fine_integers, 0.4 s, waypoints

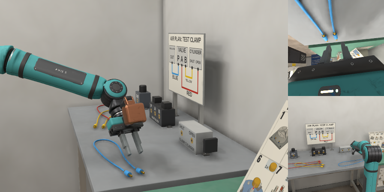R 575 -410 69, -2 -66 -76, 100 -3 0, 32. Camera 49 -1340 461, 51 84 -19, 85 -52 -2
57493,-40986,6934,18336,17860,-6869,3171

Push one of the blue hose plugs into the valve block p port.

57517,-43261,1811,18342,17832,-6799,3171
